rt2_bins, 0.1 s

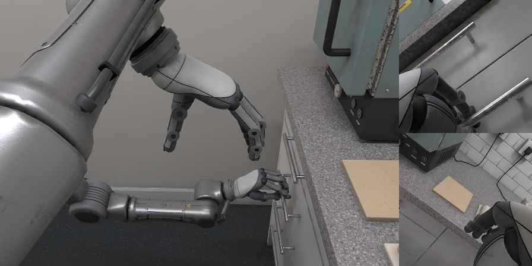R 584 80 456, 0 0 -100, 100 0 0, 104, tips 9 -10 133, 25 112 135, 7 113 135, -11 113 131. L 784 389 33, 93 0 -37, -37 -1 -93, 0, tips 18 -44 132, 28 -55 135, 6 -53 133, -11 -58 130. Camera 603 -313 754, -7 81 -58, 100 6 -3

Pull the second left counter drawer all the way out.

0 128 128 128 128 128 128 0 128 128 128 128 128 128 128 128 128 128 128 128 125 128 128 128 128 128 255 128 128 128 128 128 128 128 128 128 128 128 128
